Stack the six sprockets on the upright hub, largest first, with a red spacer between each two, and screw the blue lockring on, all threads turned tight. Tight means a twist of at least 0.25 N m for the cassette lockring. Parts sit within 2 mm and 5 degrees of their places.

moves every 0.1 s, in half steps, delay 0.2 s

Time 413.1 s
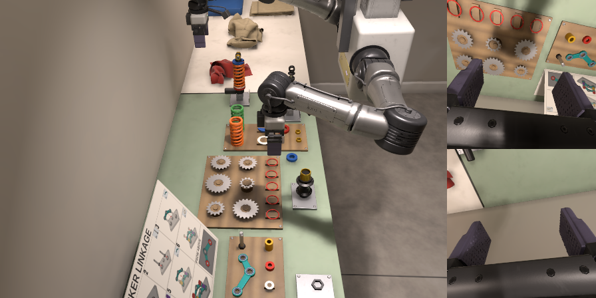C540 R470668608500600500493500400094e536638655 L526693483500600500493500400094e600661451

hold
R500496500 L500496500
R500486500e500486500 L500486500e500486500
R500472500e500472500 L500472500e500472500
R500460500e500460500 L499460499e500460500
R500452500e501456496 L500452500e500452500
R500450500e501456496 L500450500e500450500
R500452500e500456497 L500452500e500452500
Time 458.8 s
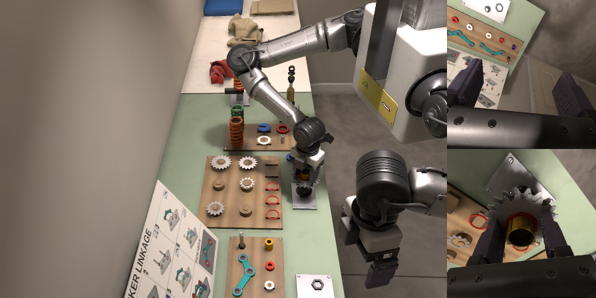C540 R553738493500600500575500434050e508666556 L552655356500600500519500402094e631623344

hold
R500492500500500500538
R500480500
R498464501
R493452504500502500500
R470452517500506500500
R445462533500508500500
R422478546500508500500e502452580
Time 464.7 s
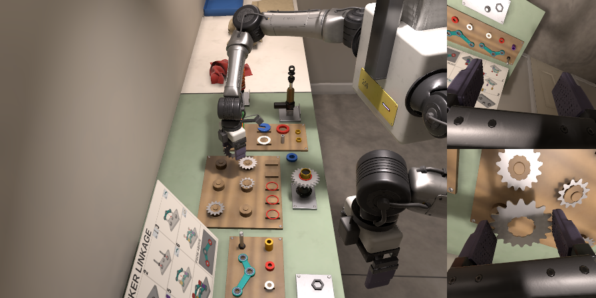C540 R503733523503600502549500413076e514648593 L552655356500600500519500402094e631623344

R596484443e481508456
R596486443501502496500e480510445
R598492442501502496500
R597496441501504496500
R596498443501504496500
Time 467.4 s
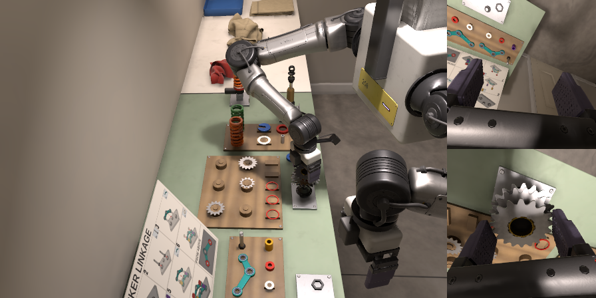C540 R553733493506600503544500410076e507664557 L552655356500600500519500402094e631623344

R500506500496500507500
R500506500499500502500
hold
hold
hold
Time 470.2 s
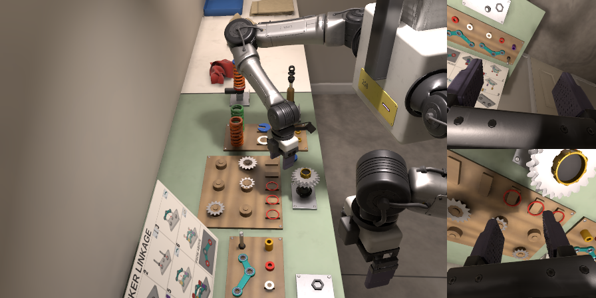C540 R531730501500600500556499417054e507651572 L552655356500600500519500402094e631623344

R483592507500486500500
R492586502500488500500
R496566501501490502500
R498548501
R500532500500496500500
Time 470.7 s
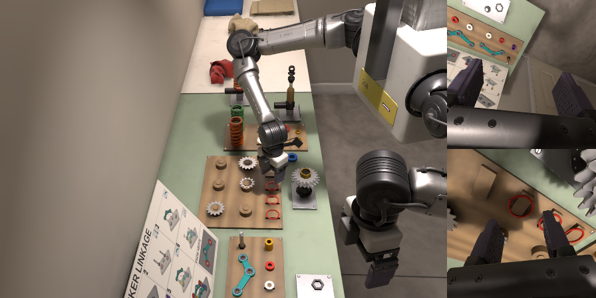C540 R527750502500600500565500424054e509662571 L552655356500600500519500402094e631623344

R500522500
R500510500e500502494
Re499496496
R498500501
hold
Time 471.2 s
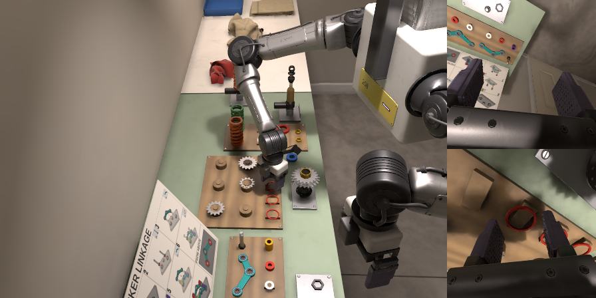C540 R527754502501600500566500424054e509664569 L552655356500600500519500402094e631623344

hold
R500506500
R500512500
R502514499
R502512499
R500510500
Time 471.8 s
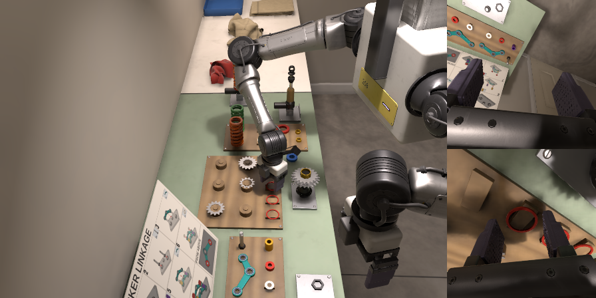C540 R527756502501600500565500424054e510666569 L552655356500600500519500402094e631623344

R498508501
R500506500
R500502500
hold
R500500500500500500477
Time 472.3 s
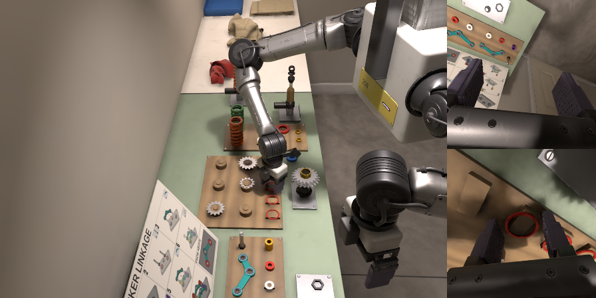C540 R527758502501600500565500424054e510667569 L552655356500600500519500402094e631623344

R500500500
hold
hold
hold
hold
hold
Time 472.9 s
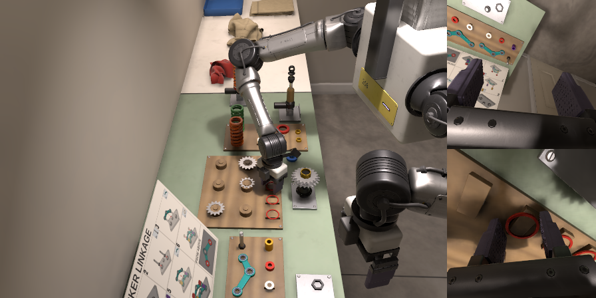C540 R527758503501600500565500424042e510667569 L551655356500600500519500402094e631623344

hold
hold
hold
R500490500
R500478500
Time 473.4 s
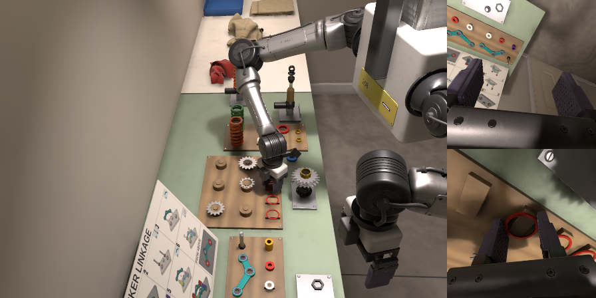C540 R527758502501600500565500424041e510667569 L552655356500600500519500402094e631623344

R500460500502500499500
R504442499
R515418496503500495500
R528406490505500494500
R549410482507500494500
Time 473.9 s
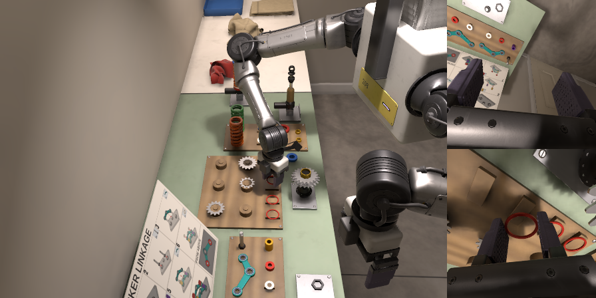C540 R529746502502600501566500424041e508660570 L552655356500600500519500402094e631623344

R569426472507500494500e487470456
R582456468505500494500e490492443
R584480467505500494500e492510438
R569496474503500495500e499522446
R548502480e501520460
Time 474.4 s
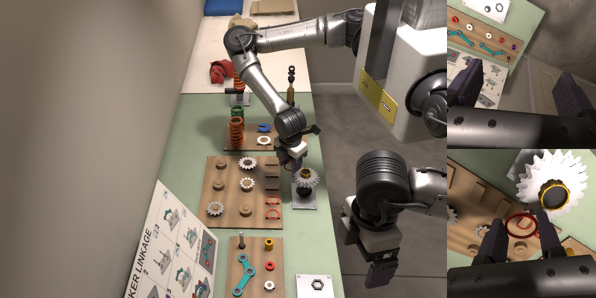C540 R548730495507600506565500424041e506654559 L552655356500600500519500402094e631623344

R528508490501500498500e502516477
R513512496e502512487
R504510499
hold
hold
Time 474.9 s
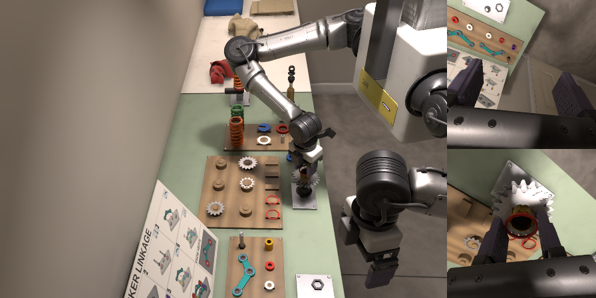C540 R553731493508599507565500424041e506658553 L552655356500600500519500402094e631623344

hold
R500504500
R500506500
R500506500
R500504500
R502504501
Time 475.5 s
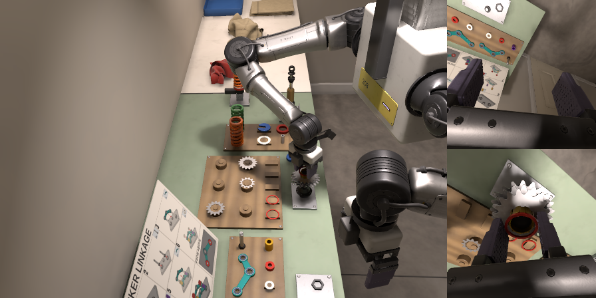C540 R553732493508599507566500424041e506658553 L552655356500600500519500402094e631623344

R505502503498500501500
R505502503497500503500
R502504501493500506500
R501506502493500510500
R500506500491500511500
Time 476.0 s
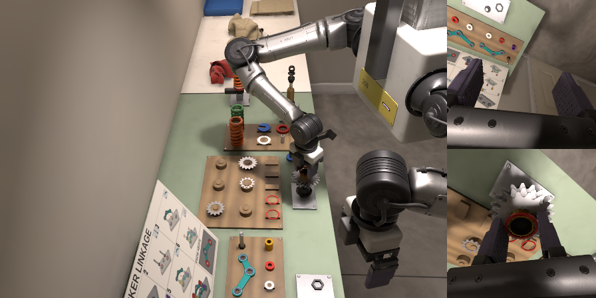C540 R553733493505600504566500424041e506659554 L552655356500600500519500402094e631623344

R500506500
R498504499497500503500
hold
R500502500500500500500
R500500500
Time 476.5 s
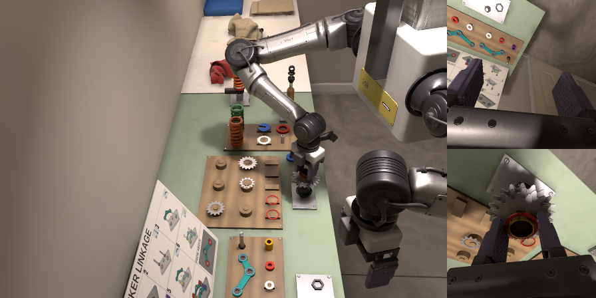C540 R553734493500600500566500425041e507661554 L552655356500600500519500402094e631623344

R500500500
hold
R500506500
R500512500
R500514500
R500510500500500500510
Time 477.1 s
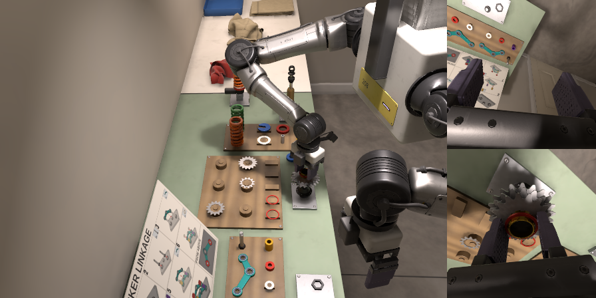C540 R553735493500600500566500425041e507662554 L552655356500600500519500402094e631623344

R500504500500500500509
hold
hold
hold
hold
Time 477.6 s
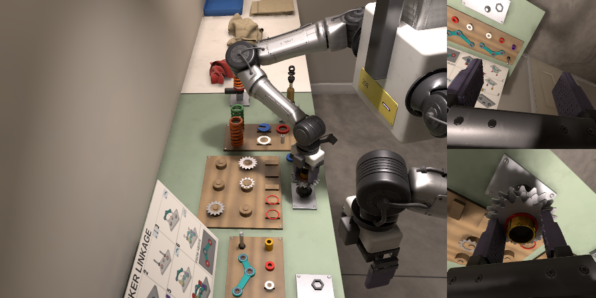C540 R553737493500600500566500425050e507662554 L552655356500600500519500402094e631623344

R500492500500500500530
R501478502
R497458503500498500500
R490442507500496500500
R471444523500494500500
R450456544500492500500
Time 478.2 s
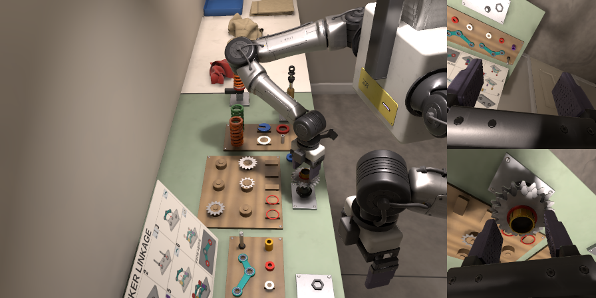C540 R553729494500600500567500425067e506657556 L552655356500600500519500402094e631623344

R430478562500492500500
R419496571500492500500
R413510573500490500500
R411516574500490500500e527468592
R413522573500490500500
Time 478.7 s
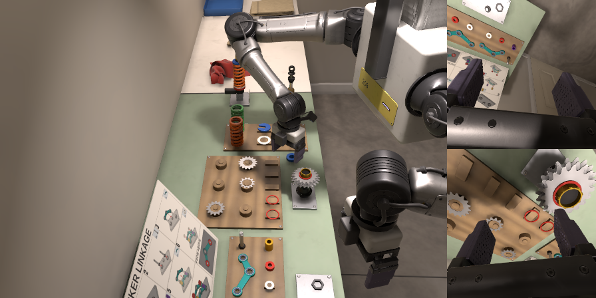C540 R535724509500600499572499431080e508645579 L552655356500600500519500402094e631623344

R417530572501490502500
R422546568501490502500
R428562560500490500500e525530543
R441576548502490499500e519548530
R459582537502490499500
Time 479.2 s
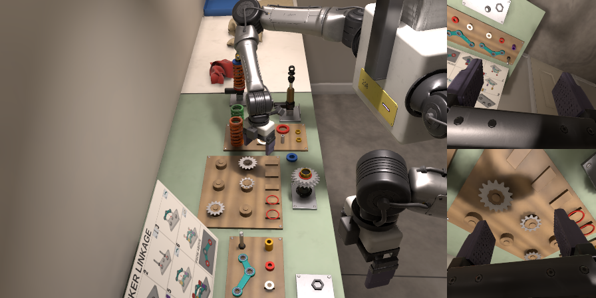C540 R512736528501600499579499438080e516644596 L552655356500600500519500402094e631623344

R477574521501492502500
R490554509
R496538501501498502500
R500524500500498500500
R499512498
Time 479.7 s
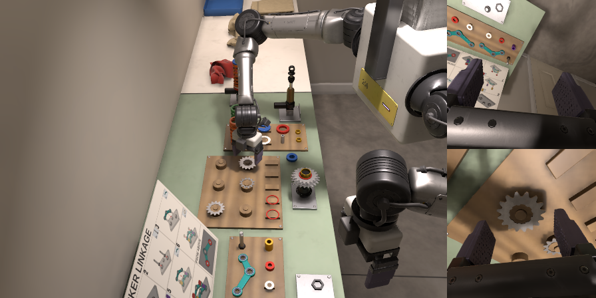C540 R508751532500600500581500442080e517654596 L552655356500600500519500402094e631623344

hold
R500500500
hold
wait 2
R500506500
R498512501
